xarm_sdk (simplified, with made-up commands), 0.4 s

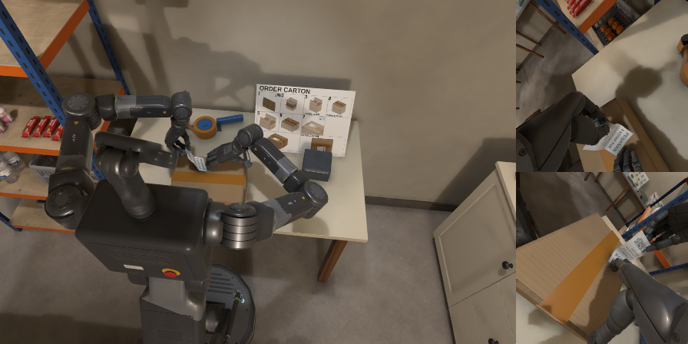R 413 -112 940, 15 -7 -99, -16 98 -9, 96, tips 15 -36 106, 22 129 108, 6 128 110, -13 131 104, -31 125 83. L 424 53 1022, -3 -39 -92, 14 -91 38, 0, tips 15 -41 124, 21 -51 126, 4 -51 125, -12 -48 121, -28 -49 109. Base. Camera -364 -320 2047, 57 7 -82, 12 -99 0
right.set_servo_cartesian([413.0, -111.7, 939.5, -174.8, 7.9, -170.2])
right.set_gripper_position(850)
right.move_thumb(15.0, -36.4, 105.9)
right.move_index(21.8, 129.2, 107.5)
right.move_middle(6.0, 128.1, 109.5)
right.move_ring(-12.6, 130.9, 104.0)
right.move_little(-30.8, 125.2, 83.1)
left.set_servo_cartesian([424.3, 53.4, 1022.0, 157.4, 4.5, 6.8])
left.set_gripper_position(0)
left.move_thumb(15.3, -40.6, 124.0)
left.move_index(20.9, -51.4, 125.7)
left.move_middle(4.4, -51.3, 125.1)
left.move_ring(-12.3, -47.9, 120.6)
left.move_little(-27.8, -48.7, 109.0)
base.move(0.0, 0.0, 0.0)

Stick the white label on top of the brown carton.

right.set_servo_cartesian([413.3, -132.0, 961.2, -174.1, 7.2, -170.0])
right.move_thumb(15.6, -36.5, 106.0)
right.move_index(21.1, 129.7, 107.5)
right.move_middle(4.5, 129.2, 108.6)
right.move_ring(-12.6, 131.0, 103.9)
right.move_little(-30.8, 125.3, 83.0)
left.set_servo_cartesian([425.0, 48.9, 1049.8, 143.5, 4.3, 3.9])
left.move_thumb(16.3, -54.1, 119.1)
left.move_index(20.4, -42.4, 122.0)
left.move_middle(4.0, -47.8, 123.4)
left.move_ring(-11.8, -46.9, 120.0)
left.move_little(-27.5, -48.6, 108.7)
base.move(0.1, -0.1, 0.0)
